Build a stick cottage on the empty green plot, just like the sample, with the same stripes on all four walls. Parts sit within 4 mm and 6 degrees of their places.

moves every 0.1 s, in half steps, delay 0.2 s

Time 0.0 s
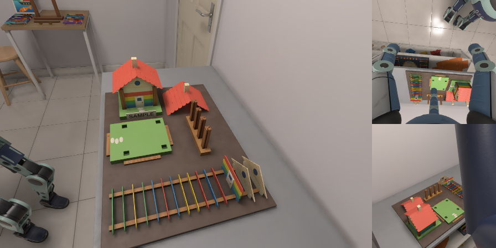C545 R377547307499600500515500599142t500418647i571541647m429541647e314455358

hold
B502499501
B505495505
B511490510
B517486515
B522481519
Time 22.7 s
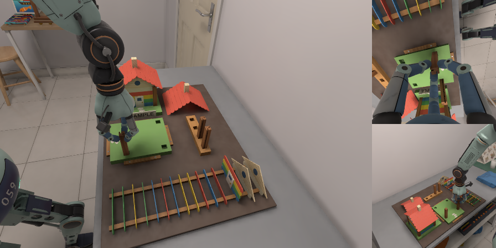C545 R464603338502600496412504547016t500485647i514508646m485508646e419468319

Rt500497500i503502500m497502500
Rt500495500i505503500m495503500
Rt500492500i506503500m494503500
Ri504502500m496502500
hold
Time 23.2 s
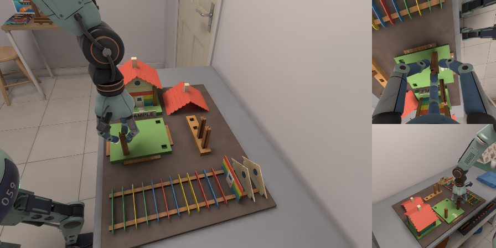C545 R464603338502600496412504547024t500481647i517511646m482510647e419468319

Rt500499500
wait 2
R500474500
R506452502
R532452511
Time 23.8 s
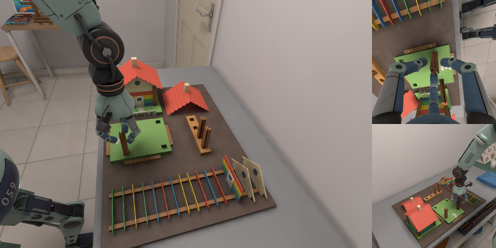C545 R464603338502600496412504547032t500476647i520512646m479512647e419468319

R565462523
R593482532502502502500
R604498537
R608506539502500502500
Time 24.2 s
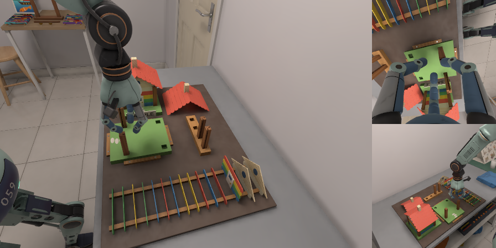C545 R471593341502600496412504547032t500476647i520512646m479512647e417466318

R606506539502500500500
R610506539504502500500
R608506539
R602506537
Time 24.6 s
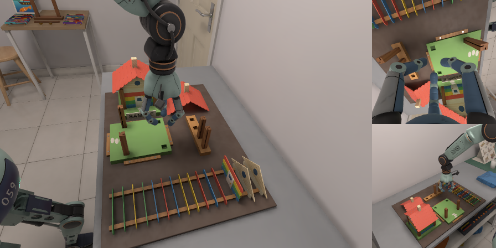C545 R497594350500600497412501548032t500476647i520512646m479512647e435481325

R589504532502500498500
R567504525504500498500
R545502516
R524500507
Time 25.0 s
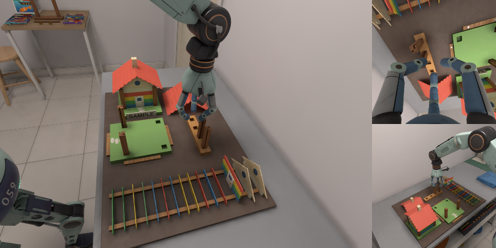C545 R516595357499600498413500549032t500476647i520512646m479512647e445492328

hold
hold
hold
R500518500
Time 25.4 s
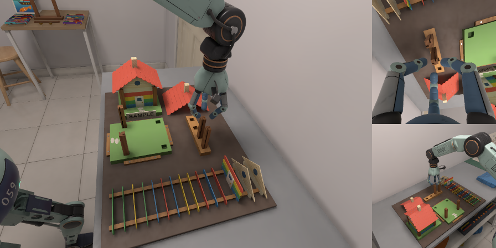C545 R523595359500600500413500549032t500476647i520512646m479512647e449498330

R500534500
R500538498
R500532498
R500520500
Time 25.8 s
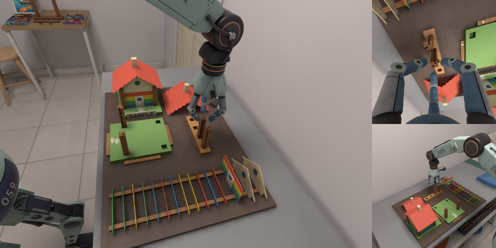C545 R523599359500600500413500549032t500476647i520512646m479512647e449499330

hold
hold
hold
hold
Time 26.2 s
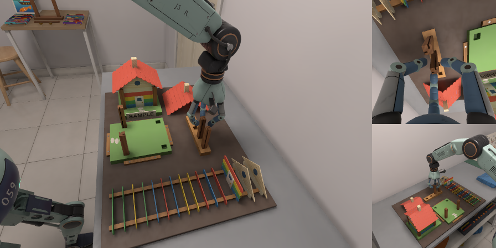C545 R523603359500600500413500549032t500476647i520512646m479512647e450501330

Rt500506499i497498500m504498500
hold
Rt500505500i496498500m504498500
Rt500504500i496498500m504498500
Rt500504500i496498500m504498500
Rt500505500i496497500m504498500
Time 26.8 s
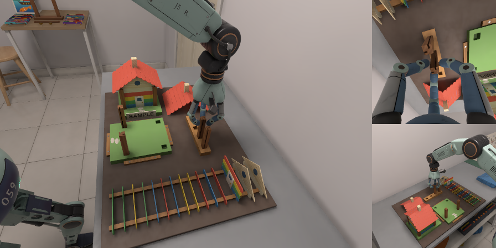C545 R523603359500600500413500549024t500481646i518510646m482510647e450501330

Rt500504500i496497500m504497500
Rt500501499i498499499m502499499
R500498500t500502498i496498497m505497497
R500484500
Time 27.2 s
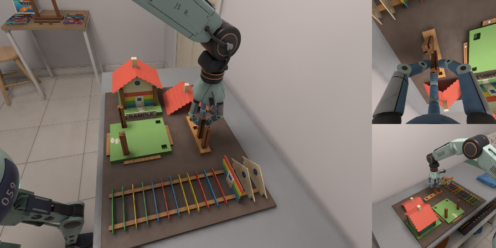C545 R523603359500600500413500549017t500485647i515509647m485509647e450501330

R500466500500502500500i497498498m504498498
R492456502502510500500t500503499m503498499
R484458503502518500500
R476472507504526498500
